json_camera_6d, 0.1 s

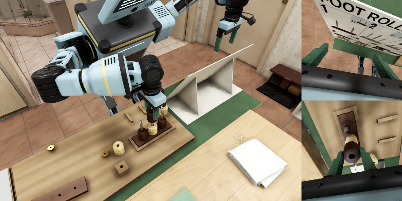R 5 49 724, 2 71 71, -57 -57 59, 40. L 360 -273 901, 2 71 70, -77 46 -44, 110. Base. Camera 702, -2 -71 -71
{"right": {"position": [0.005, 0.049, 0.724], "rotation": [-0.819, 0.418, -0.394, -0.574, -0.571, 0.586], "gripper": 0.040}, "left": {"position": [0.360, -0.273, 0.901], "rotation": [0.637, 0.533, -0.557, -0.771, 0.462, -0.439], "gripper": 0.110}, "base": [0.000, 0.000, 0.000]}

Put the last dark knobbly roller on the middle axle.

{"right": {"position": [0.005, 0.066, 0.741], "rotation": [-0.818, 0.419, -0.394, -0.574, -0.571, 0.587], "gripper": 0.000}, "left": {"position": [0.360, -0.273, 0.901], "rotation": [0.637, 0.533, -0.557, -0.770, 0.462, -0.440], "gripper": 0.110}, "base": [0.000, 0.000, 0.000]}
